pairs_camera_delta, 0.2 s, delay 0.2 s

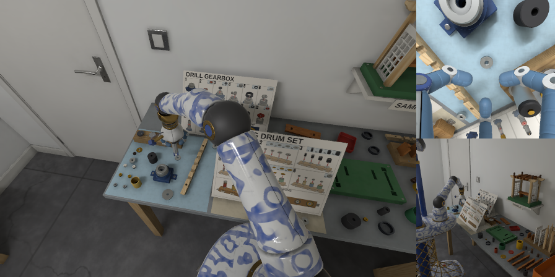R -140 40 861, 0 62 78, -21 -76 61, 40, tips 0 -28 133, 24 14 133, -24 14 133. Base. Camera 781, 0 -63 -78

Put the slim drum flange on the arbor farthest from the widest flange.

position x=+0 y=+45 z=+57 rotation rx=+0.1 ry=+0.0 rz=+0.0 grip=-1 thumb thumb_x=+0 thumb_y=+0 thumb_z=+0 index index_x=+0 index_y=+0 index_z=+0 middle middle_x=+1 middle_y=+0 middle_z=+0 | base forward=+0 left=+0 turn_left=+0.0
